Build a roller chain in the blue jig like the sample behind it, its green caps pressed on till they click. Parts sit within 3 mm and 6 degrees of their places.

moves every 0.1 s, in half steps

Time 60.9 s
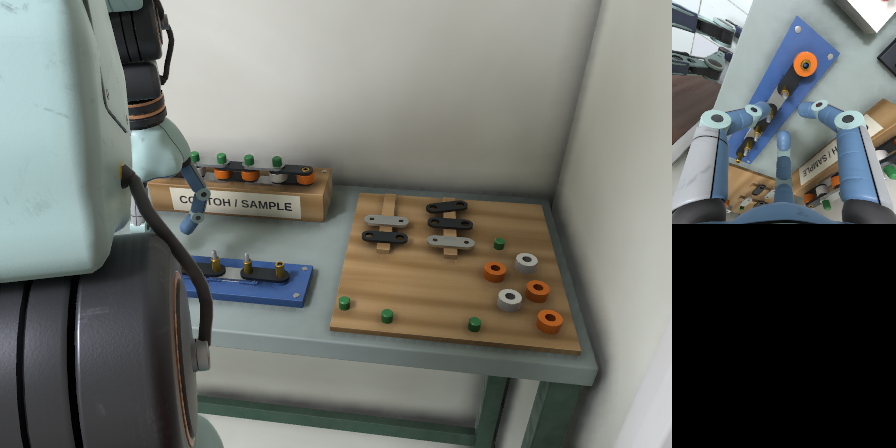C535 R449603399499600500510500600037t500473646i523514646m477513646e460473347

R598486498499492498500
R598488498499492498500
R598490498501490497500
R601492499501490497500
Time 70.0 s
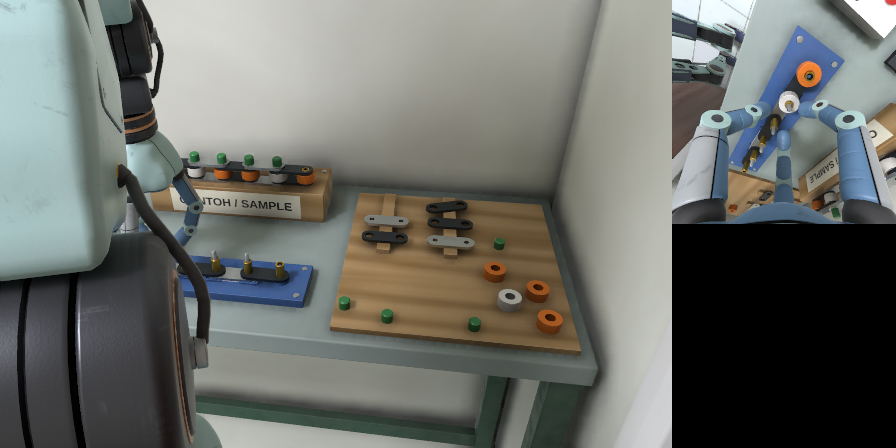C535 R446605397500600501516499599037t500473646i523514646m477513646e459473348

R588476496498504501500
R599490495500504500500
R600496497
R605498497499504498500
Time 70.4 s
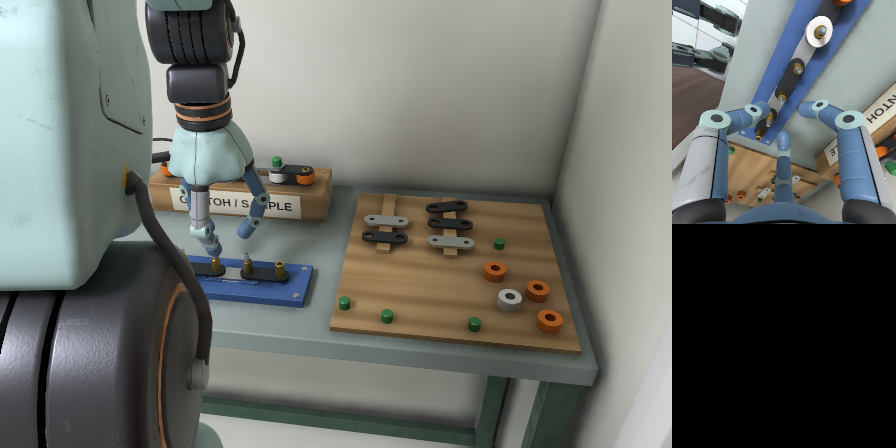C535 R468603396499600500519500598038t500473646i523514646m477513646e468470344

R604500495
R602500496499504498500
R602502496501504497500
R602502496501504497500
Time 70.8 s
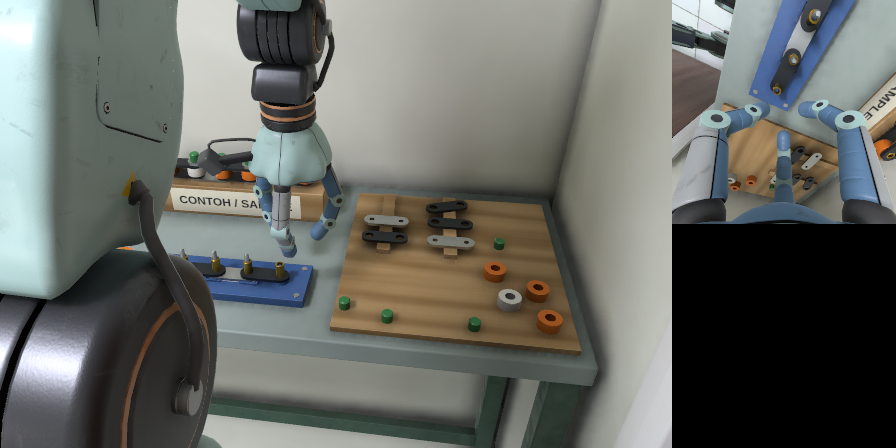C535 R490603395500600500522500598038t500473646i523514646m477513646e477471344

R602502496499504498500
R604504495499504498500
R604506495502504499500
R602508496502504499500
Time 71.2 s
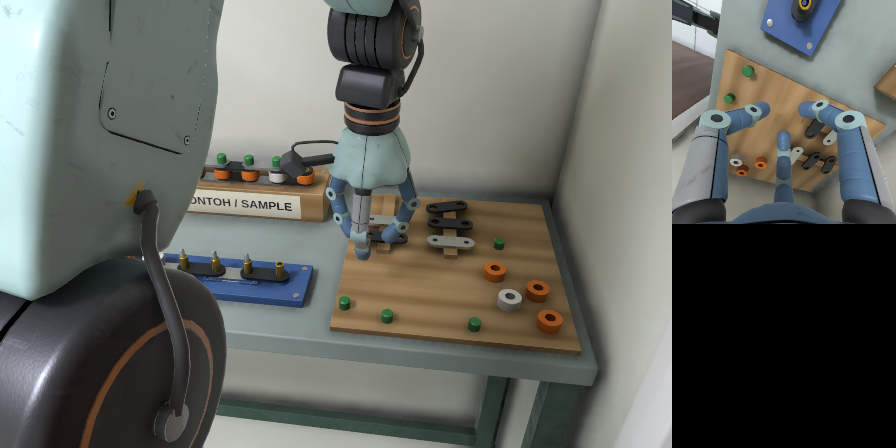C535 R513604394499600501525500597038t500473646i523514646m477513646e486473345

R604508495499504498500
R602508496499504498500
R600512497501504497500
R602516496501504497500
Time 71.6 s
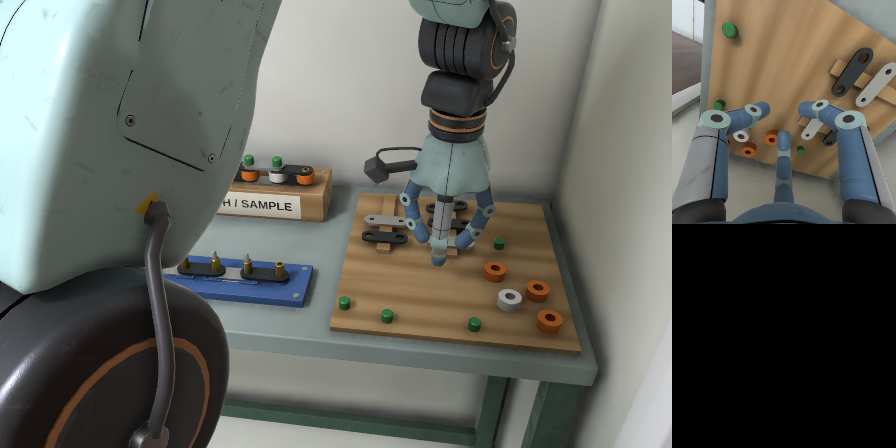C535 R536606393500600500528500596038t500473646i523514646m477513646e498478347

R593520496
R581522496499502498500
R554522499
R524520499
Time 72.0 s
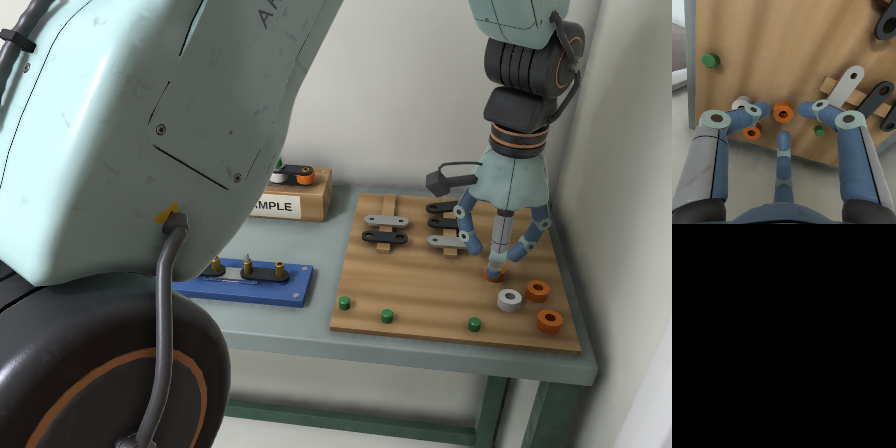C535 R551611392500600500529500596038t500473646i523514646m477513646e507485350

hold
R502502499
R500500500500502500500
hold
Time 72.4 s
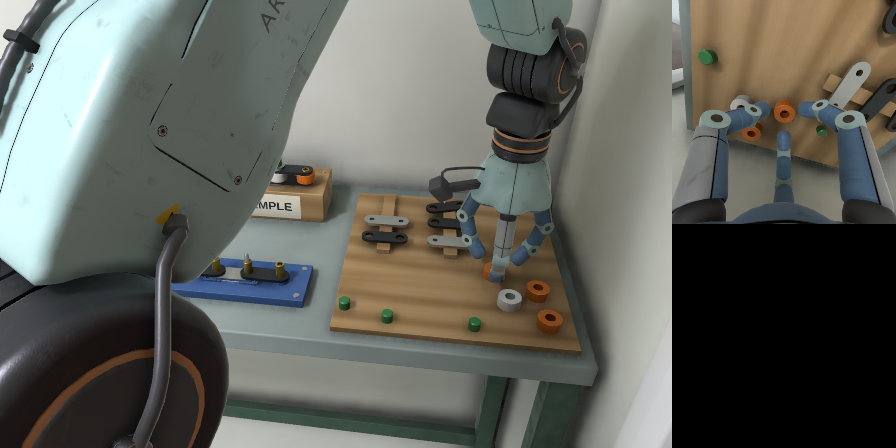C535 R551612392500600500530500596038t500473646i523514646m477513646e508486350

R500502500
R498510501
R498518501t500505500i496497500m504498500
R500518500
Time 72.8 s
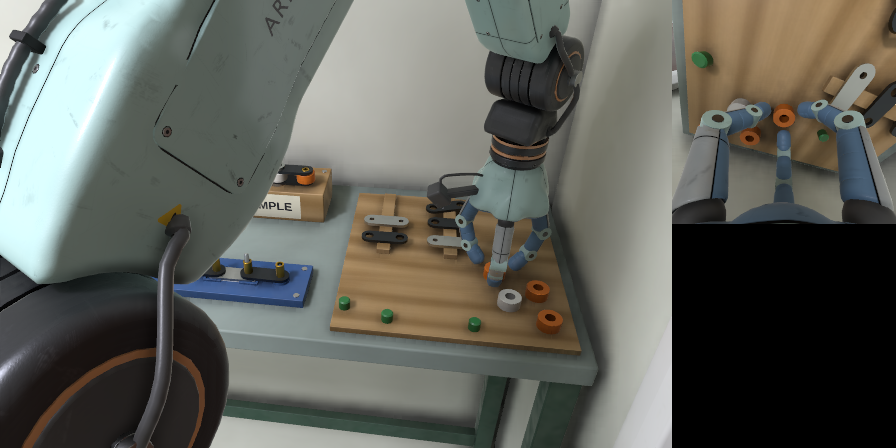C535 R551614392500600500530500596034t500476646i522513646m478512646e509487351

R500512500t500505500
R500506500t500505500i496498500m504498500
Rt500505500i496498500
Rt500505500i496498500m504498500
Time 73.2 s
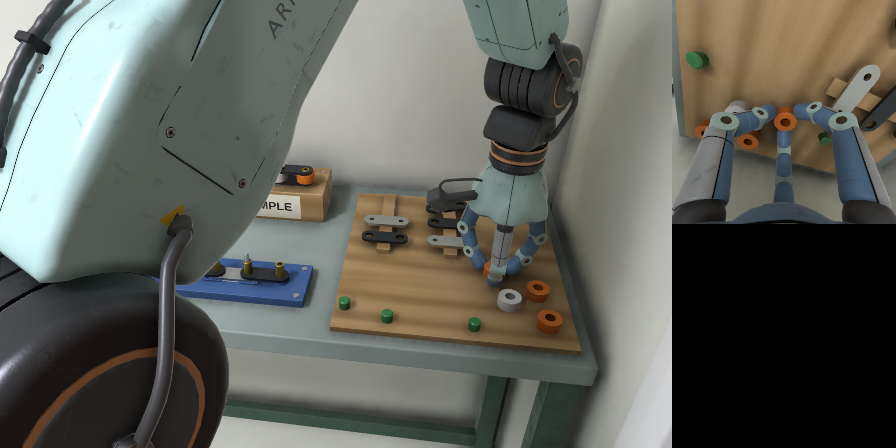C535 R551615392500600500530500596024t500481647i518510647m482510646e510488352

R500498500t500505500i496498500m504498500
R494486501t500502499i497498499m503498499
R482470500t500506497i491495496m508495496
R454458502500498500500t500510494i486492492m513492492
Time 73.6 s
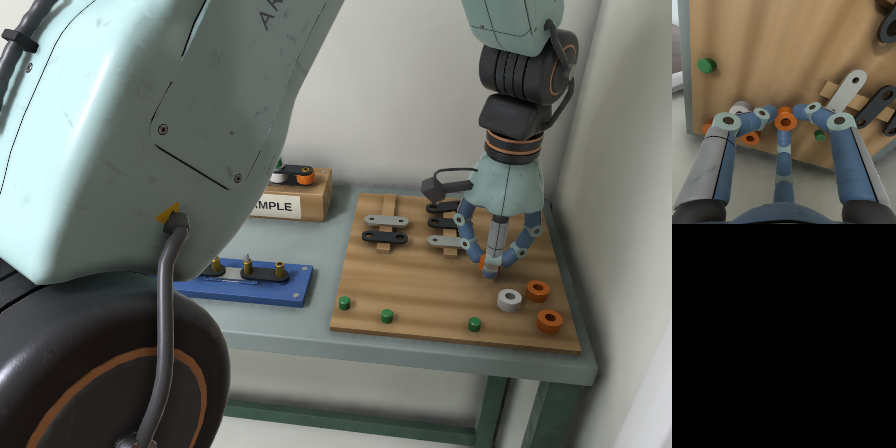C535 R548611392500600500529500596021t500483646i517510647m483510646e508485350

R425454503500496500500i486492492
R409460503500496500500
R404470503500496500500t500509496i487492493
R403478504500496500500
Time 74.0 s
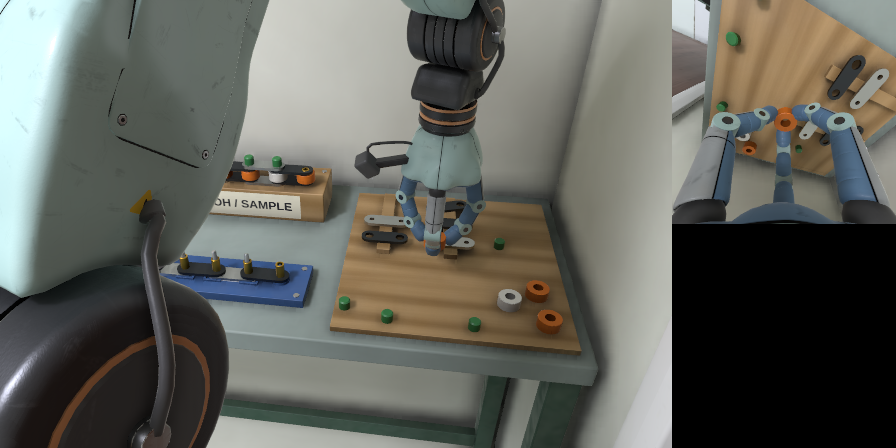C535 R528603393501600500526499596020t500483646i516509646m484509646e495476346

R401484505499496503500m513494494
R398488504499496503500
R400490503501496502500
R401490505501496502500
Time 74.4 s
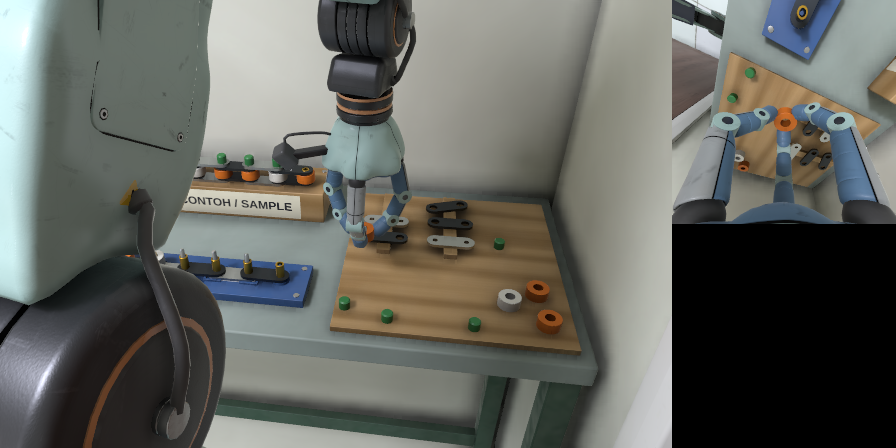C535 R506600394501600501523499597020t500483646i516509646m484509646e485471343

R403492504498496501500
R403496504498496501500
R401498505501496502500
R400500503501496502500
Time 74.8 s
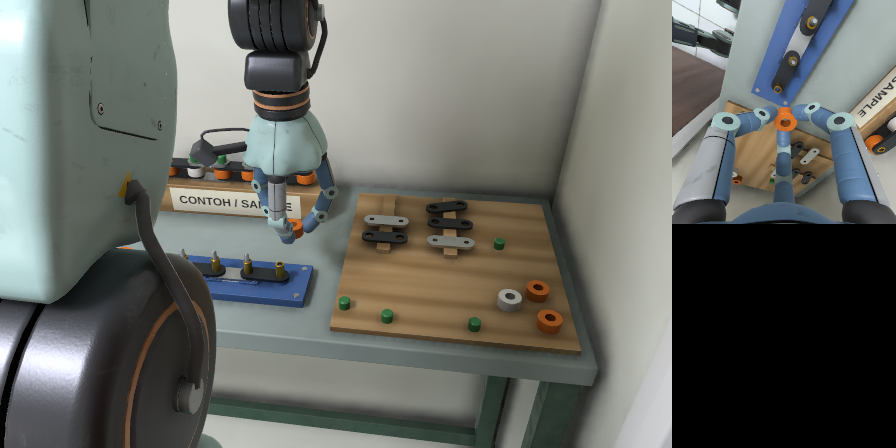C535 R484599395501600501520499598020t500483646i516509646m484509646e476469341

R400502503499496503500
R400504503499496503500
R401506505501496502500
R407510504501496502500
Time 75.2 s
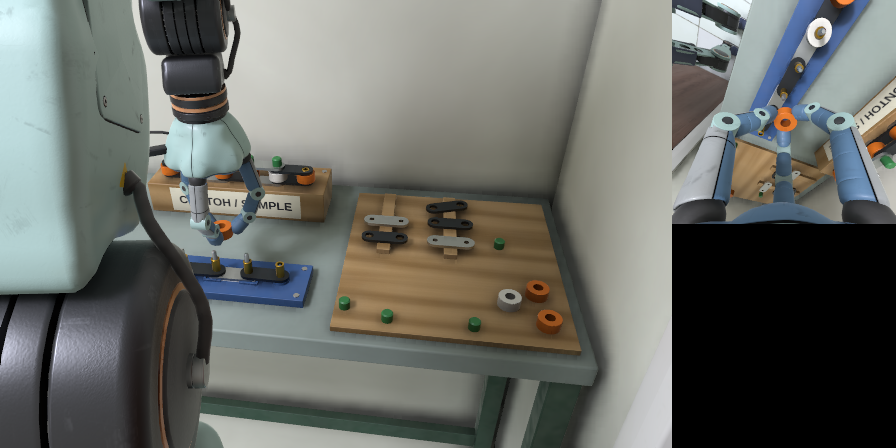C535 R462600396501600501517499598020t500483646i516509646m484509646e468469342

R418514503499496503500
R445516502
R471514501
R489508501
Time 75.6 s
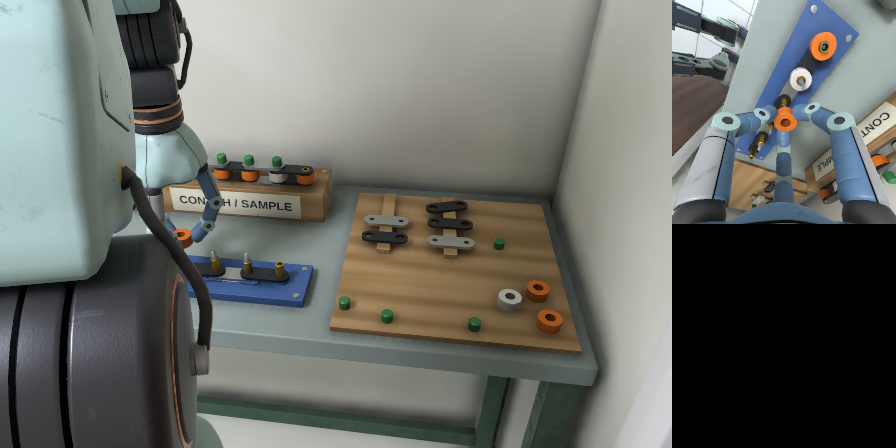C535 R451604396500600500516500599020t500483646i516509646m484509646e463471345

hold
R500500500
hold
R500502500
R501510497
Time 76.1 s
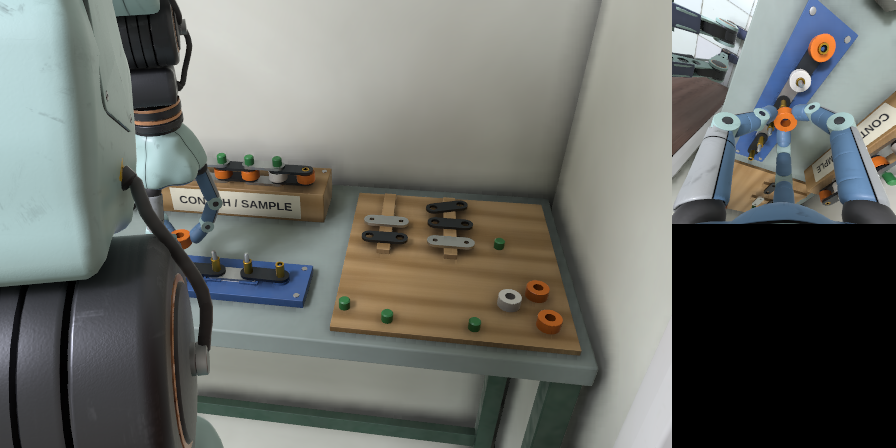C535 R451604396499600500516500599020t500483646i516509646m484509646e462471346

R500518496
R501518497
R500514500
R500512500
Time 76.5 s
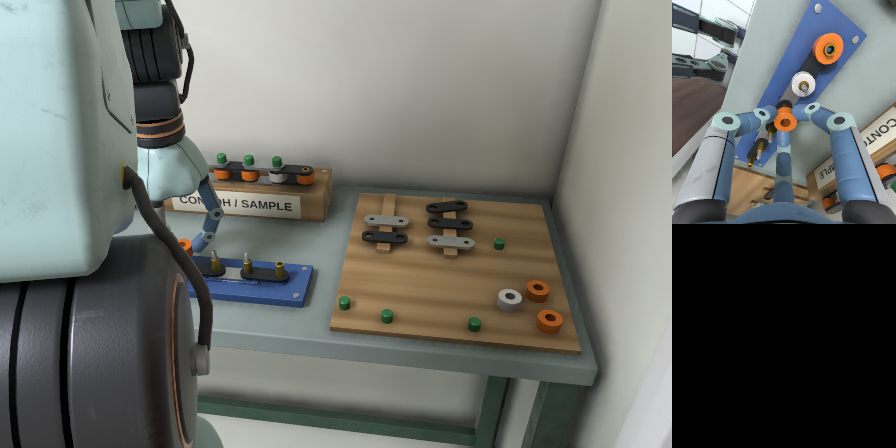C535 R451607396499600500516500599020t500483646i516509646m484509646e462473348

R500510500
R500506500
hold
Rm513495494
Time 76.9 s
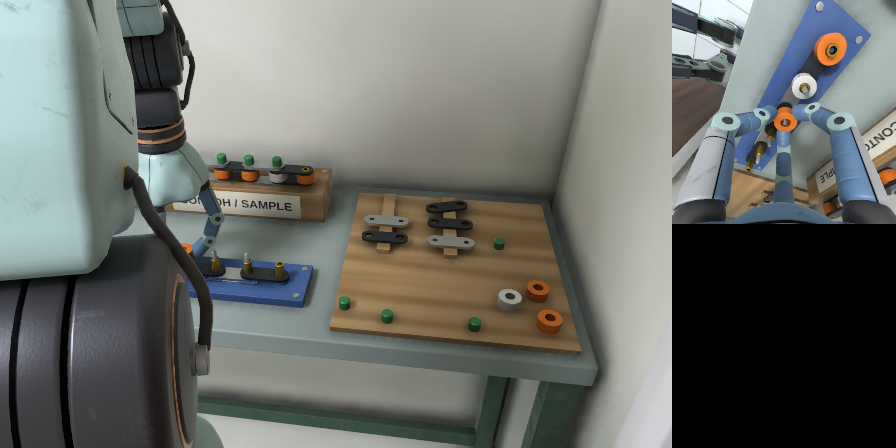C535 R451609396499600500516500599020t500483646i516509646m484509646e462474349

hold
R500502500
R500510500
R500518500
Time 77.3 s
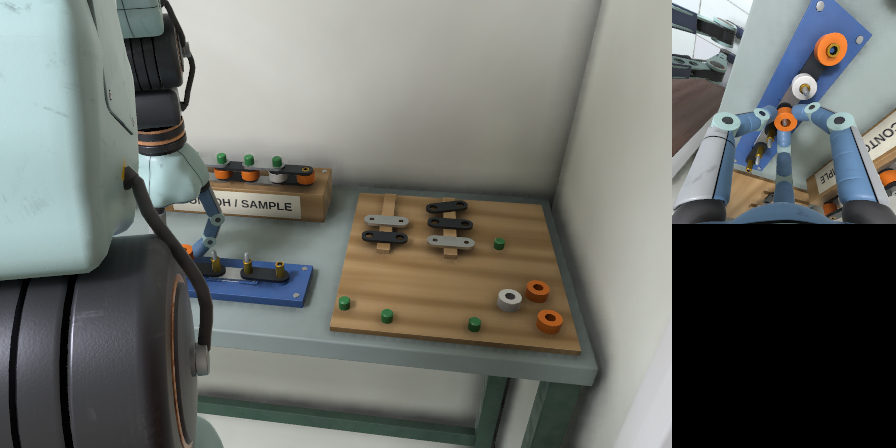C535 R451610396499600500516500599020t500483646i517509646m484510646e462474350

R500518500
R500512500t500507497i490494495m509496496
R500506500t500502499i497498499m503498499
Rt500499500i501501500m499501500
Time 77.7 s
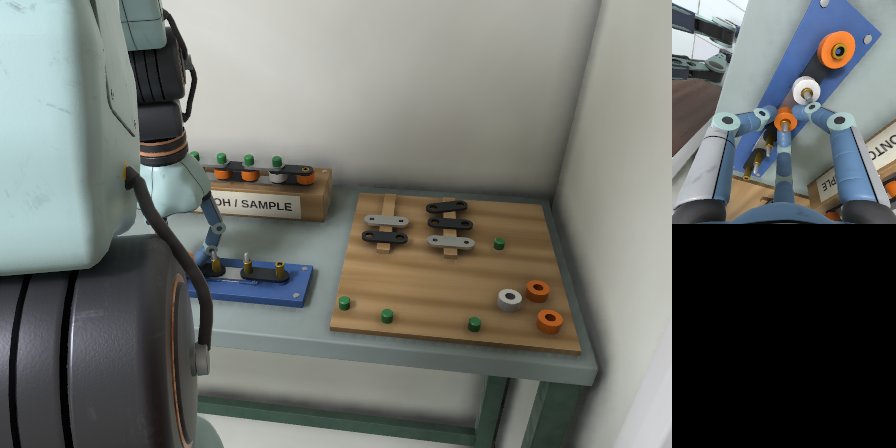C535 R451613396499600500516500599022t500482646i517509646m483510646e461476352

Rt500497500i503502500m497502500
Rt500496500i503502500m497502500
Rm497502500
hold
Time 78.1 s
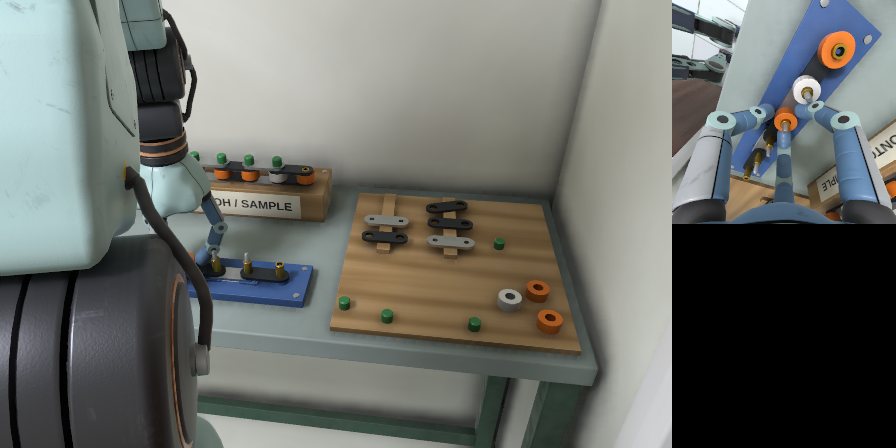C535 R451613396499600500516500599029t500478646i520511647m481511646e461476352

hold
R500498500t500496500i503501500m496503500
R500482500i503502500m494503501
R504462500t500496500m497501501
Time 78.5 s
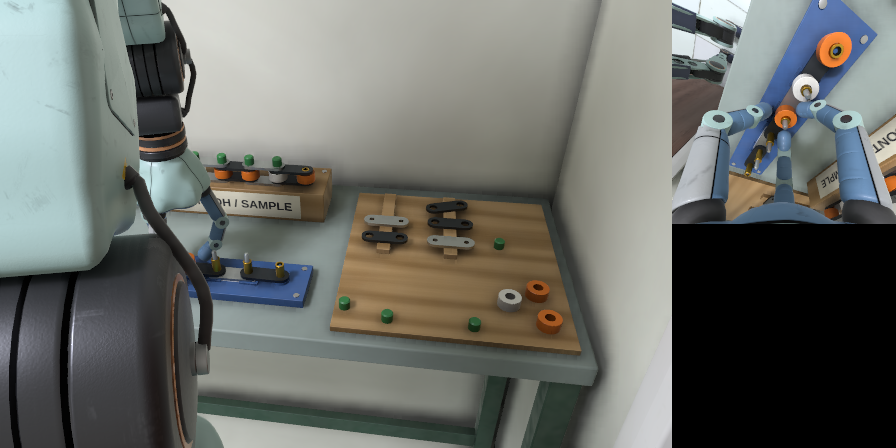C535 R451610396499600500516500599036t500475646i523513647m476514646e462475351

R527448495502504499500
R552444491499510498500
R575458488499514498500
R590476487500518500500
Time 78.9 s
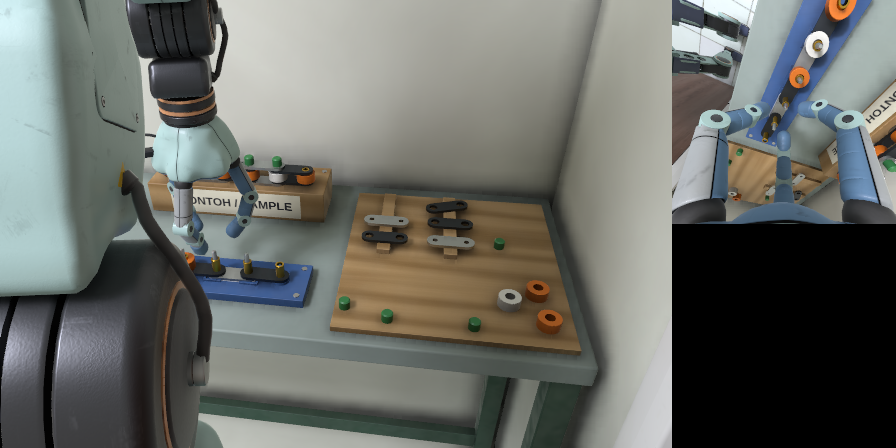C535 R464600393500600501524499597038t500473646i523513647m476514647e467469341

R596488486500520500500
R597492483499520498500
R598494485499520498500
R596496486499520498500
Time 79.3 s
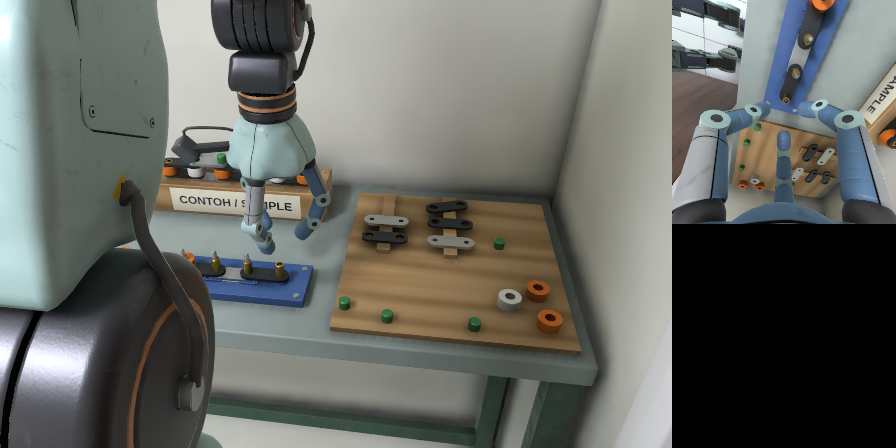C535 R486598390500600500539500592038t500473646i523513647m476514647e474467338

R598498485499520498500
R598502485499518498500
R598504485499518498500
R598504485499520498500
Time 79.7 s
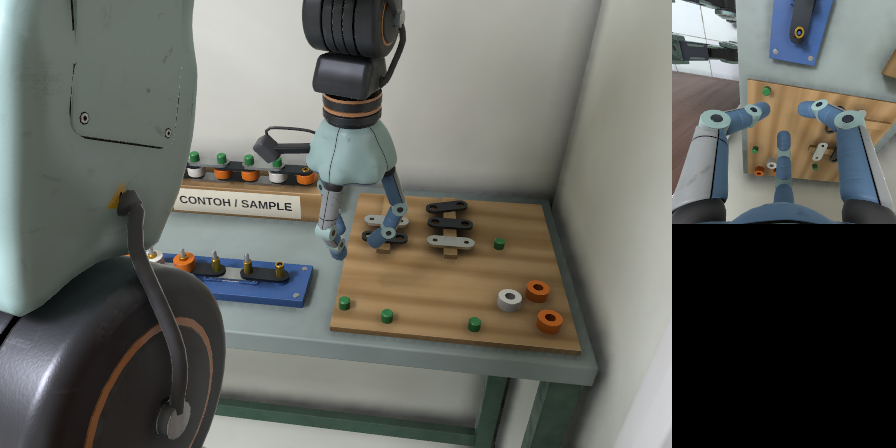C535 R507598386500600500552500586038t500473646i523513647m476514647e482468337

R596506486501520497500
R595510484501520497500
R595512484499520498500
R595516484500518500500
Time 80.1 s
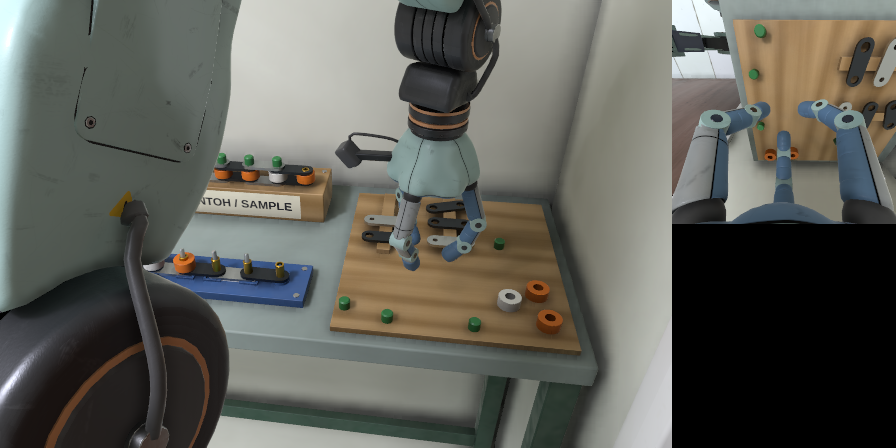C535 R529601382500600500564500577038t500473646i523513647m476514647e492471339

R596520486500518500500
R594526485499518498500
R583534486501516497500
R569540489501514497500
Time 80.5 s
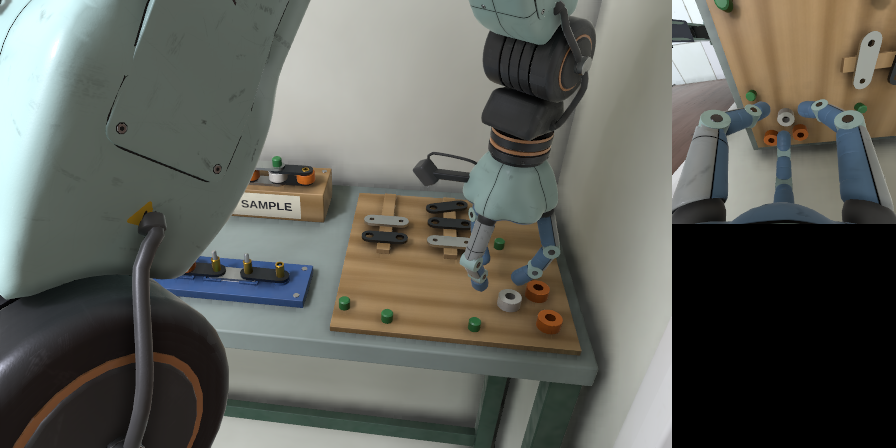C535 R548607379500600500573500568038t500473646i523513647m476513647e504477342

R544536493499510498500
R517526498
R504514500
hold
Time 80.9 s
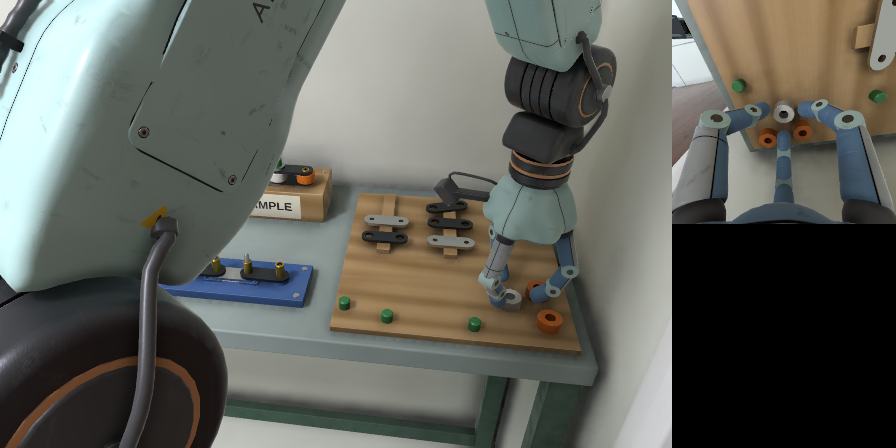C535 R552612379500600500575500566038t500473646i523513647m476513647e509482344

hold
R500510500
R498520501t500504500i496498500m505498500
R498518501
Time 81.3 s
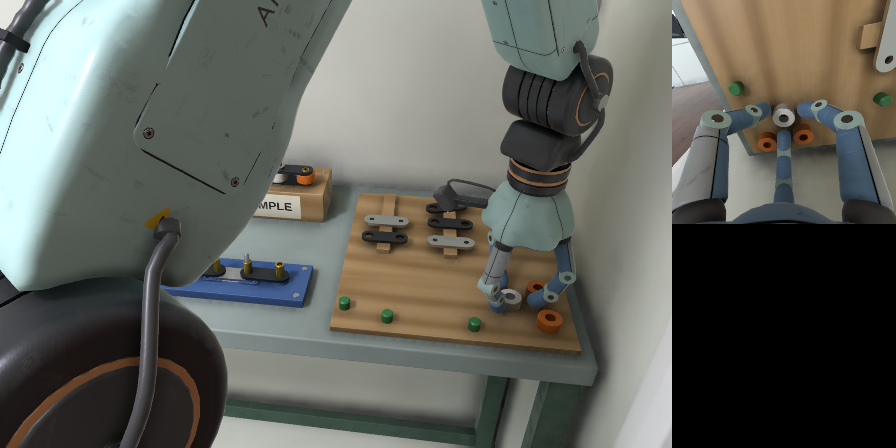C535 R552614379500600500575500566034t500475646i522513647m478513647e510483345

R499512498t500504500i496498500m505497500
Rt500504500i496497500m505497500
Rt500504501i496497500m505497500
Rt500504500i496497500m505497500
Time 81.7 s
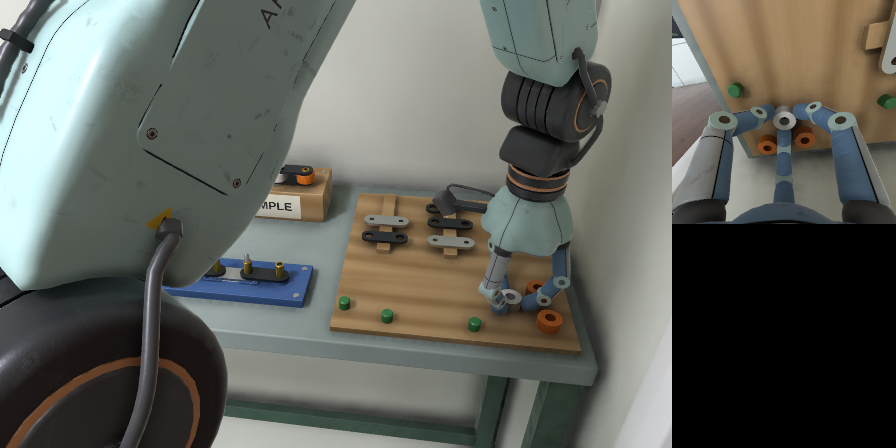C535 R552615378500600500575500566024t500480647i518510647m483510647e511484346

R499498503t500505500i498499500m505497500
R495486503t500503498i494497497m505497497
R484470504500496500500t500507496i489494494m510494494
R456454507500488500500
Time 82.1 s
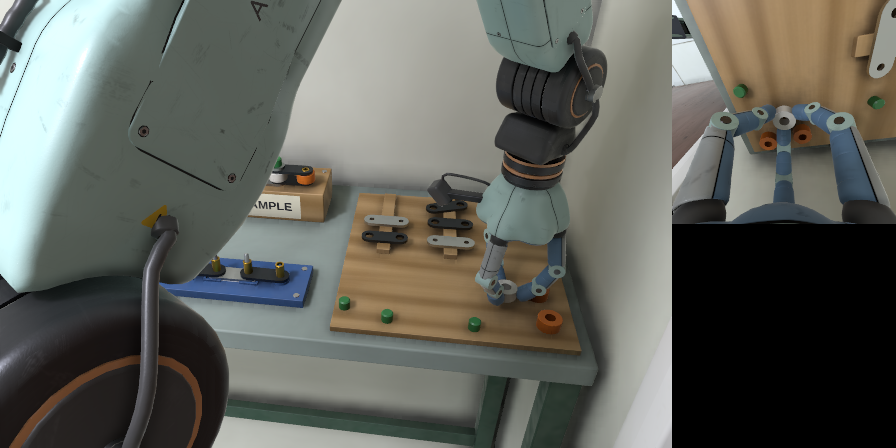C535 R549611379500600500574500567021t500481646i517509646m485509646e508481344

R427450511500482500500
R408458514500478500500
R398468517500476500500t500507497m510496495
R397476518501474502500t500508496i489494494m512495494
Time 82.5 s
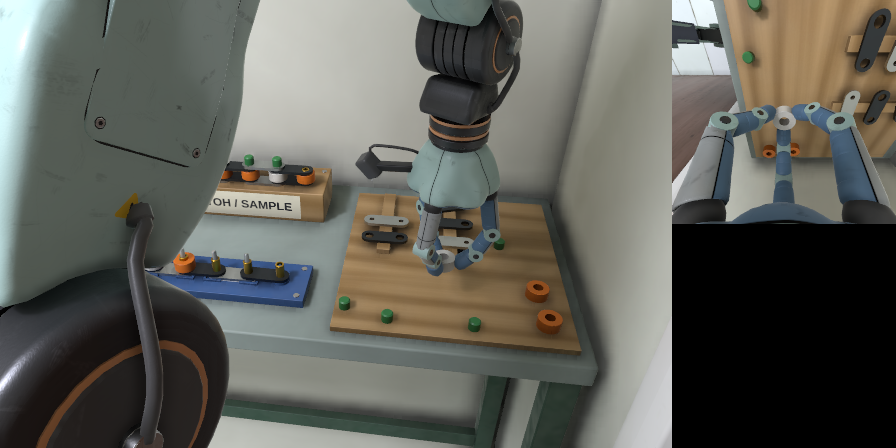C535 R529602383501600500561499579021t500481646i517509646m485508646e495473341

R395482519499474503500t500509496i487493493m513494493
R395488519499474503500t500510496
R393492520499472503500
R395496519501472502500i486492493
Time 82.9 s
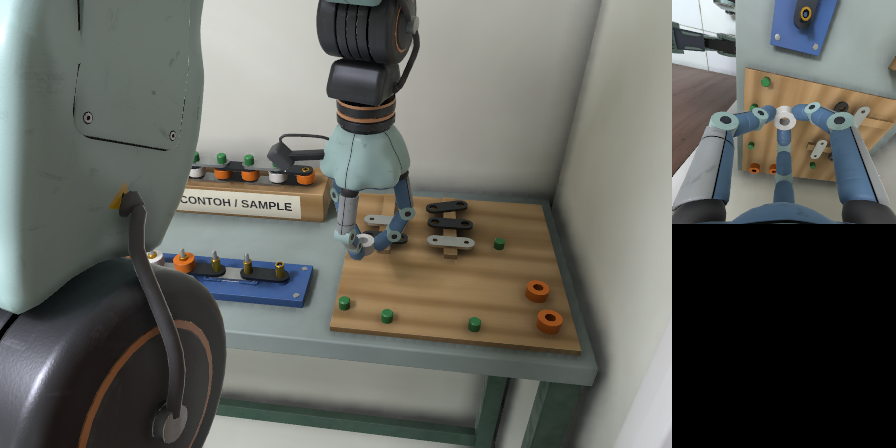C535 R506600387501600500544500590020t500482646i517509646m485509646e484469339

R394498517500474500500
R392502518500474500500
R395506519499474503500
R406510518499476503500
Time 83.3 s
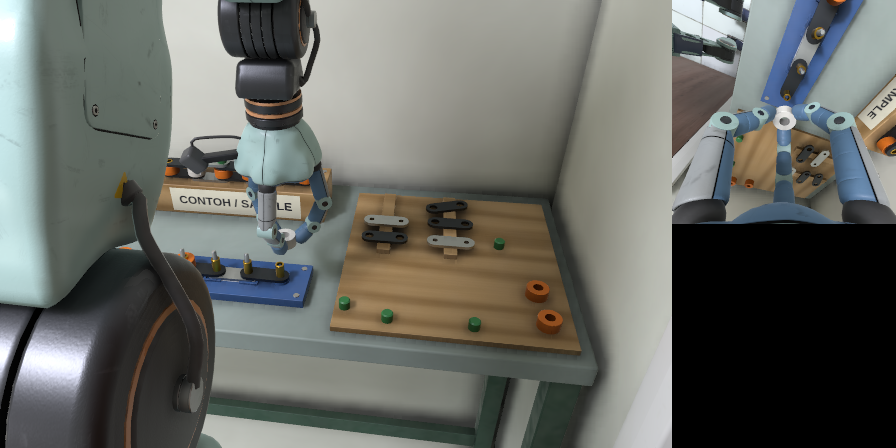C535 R483600391501600500525500597020t500482646i517509646m485509646e475468339

R418516516501478502500
R444518509501486502500
R471516504499494503500
R490510503
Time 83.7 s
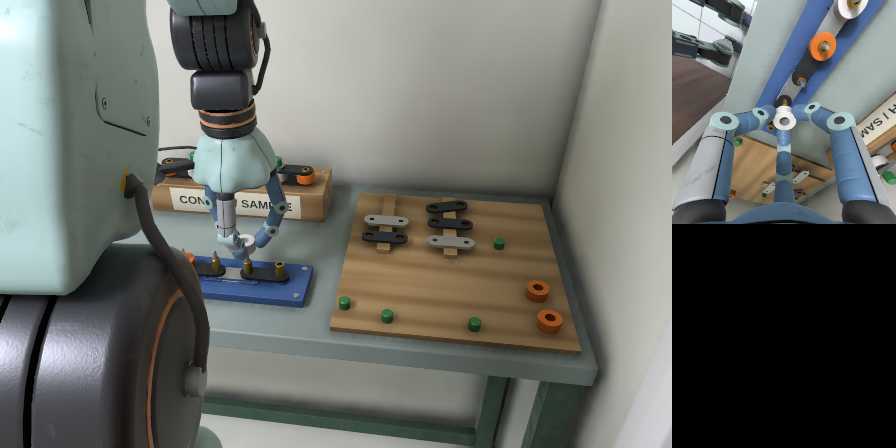C535 R472604393500600500516500599020t500482646i517509646m485509646e471470343

R498502501501498502500
hold
R500500500
hold
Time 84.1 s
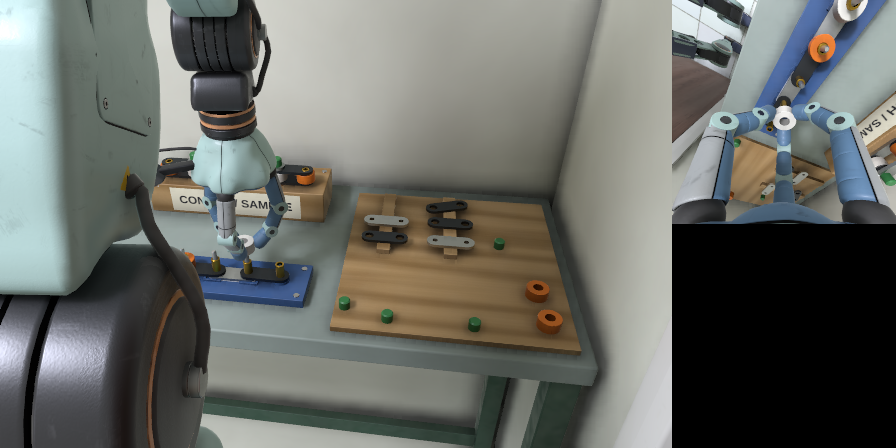C535 R472604393500600500515500599020t500482646i517509646m485509646e471470343

R503510501
R504518498
R502518499
R501514502
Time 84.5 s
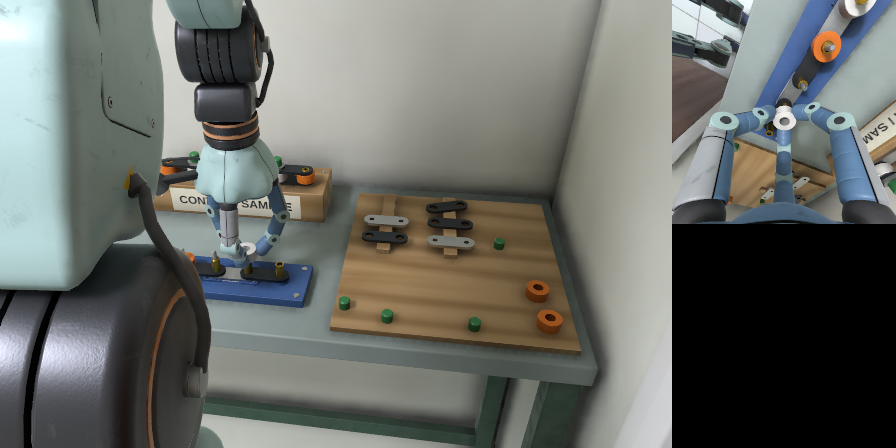C535 R472607393500600500515500599020t500482646i517509646m485509646e471471346

R500512500
R500510500
R500506500
hold
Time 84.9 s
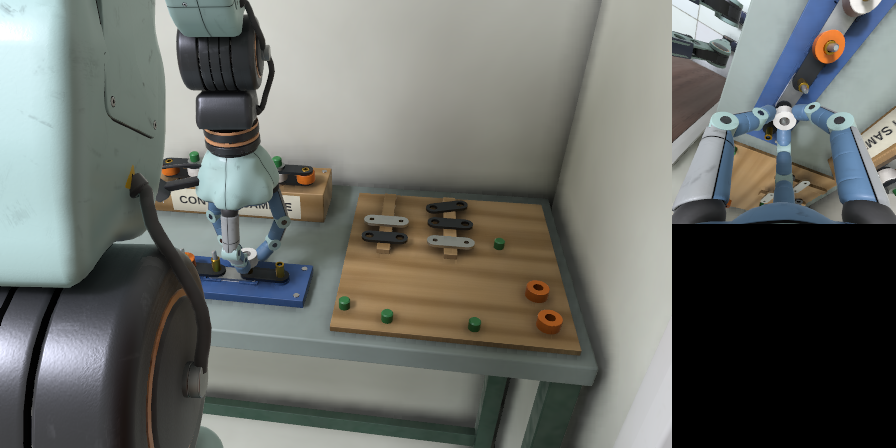C535 R472609393500600500515500599020t500482646i517509646m485509646e471472347

hold
R500510500m513495493
R500518500
R500518500
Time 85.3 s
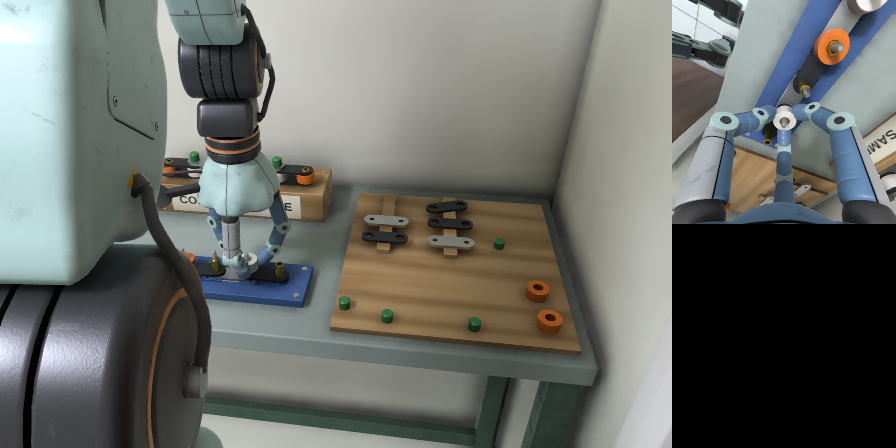C535 R472611393500600500515500599020t500482646i517509646m485509646e471473349

R500514500t500507497i489494495m510496496
Rt500502499i496498499m503498499
Rt500499500i501500500m499500500
Rt500497500i503501500m497501500
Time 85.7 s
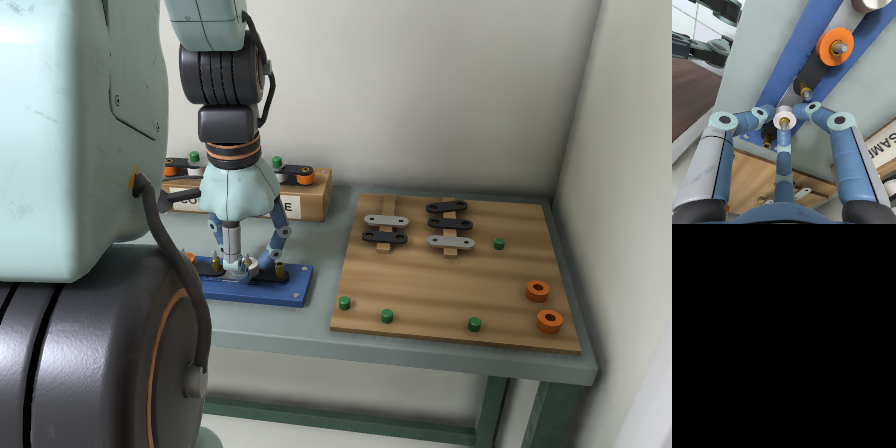C535 R472612393500600500515500599023t500480646i518510647m484509646e471474350

Rt500496500i503502500m497502500
hold
Rt500499500i501501500m498502500
Rm498502500
R500498500t500497500i503502499m494503500
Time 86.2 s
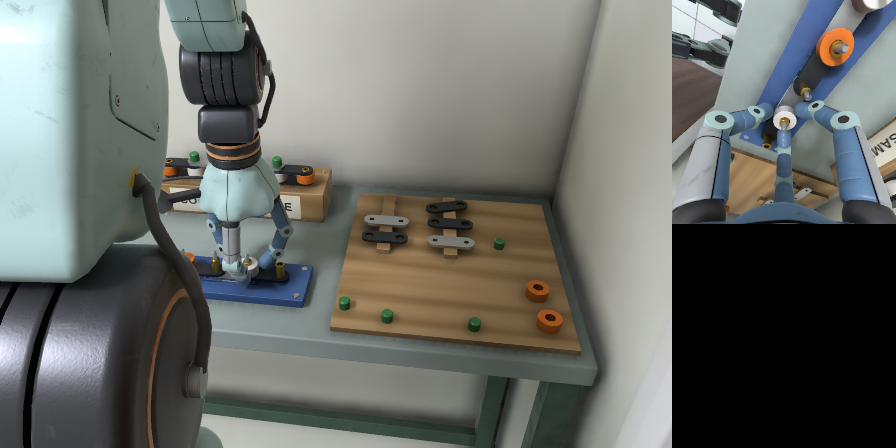C535 R472613393500600500515500599029t500477646i520511647m482511646e471474350

R500482500i503502500m493504501
R506464499m496502501
R535456498500494500500t500498500
R566462492500488500500
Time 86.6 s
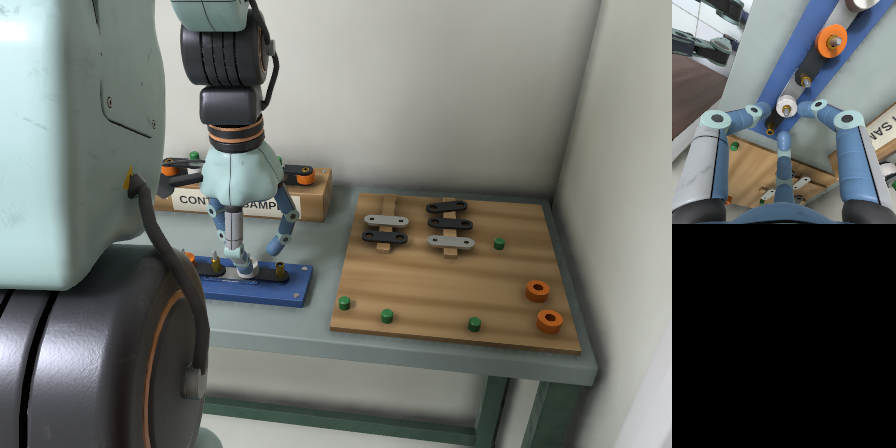C535 R476606393500600500514500599037t500474646i523513647m476514647e472471345

R590476491500484500500
R603490489500482500500i500501500
R604498488499482498500
R604500488499482498500
